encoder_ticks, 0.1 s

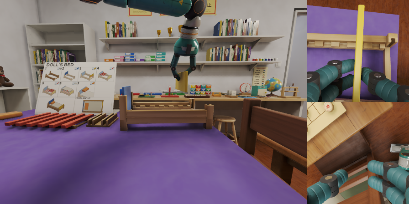R joints 135 104 -85 133 111 -91 -122, 375 -293 970, 9 0 -100, -100 0 -9, 25, tips 0 -22 145, 12 21 146, -12 21 147. L joints 135 60 -98 77 -95 83 -9, 684 263 978, 36 31 -88, 59 -80 -3, 2, tips 0 10 145, 12 -9 146, -12 -9 146. Torso joints 367. Base. Head 34 9. Camera 170 52 949, 82 56 -15, 56 -83 0
3586,3237,1085,3566,3315,1013,658,25,0,-22,145,12,21,146,-12,21,147,3583,2735,928,2926,967,2995,1941,2,0,10,145,12,-9,146,-12,-9,146,367,0,0,2048,2438,2145

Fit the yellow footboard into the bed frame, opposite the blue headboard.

3586,3238,1085,3566,3315,1013,658,25,0,-22,145,12,20,146,-12,21,147,3564,2667,931,2850,965,2987,1940,0,0,-15,129,12,11,136,-12,12,136,367,0,0,2048,2437,2145
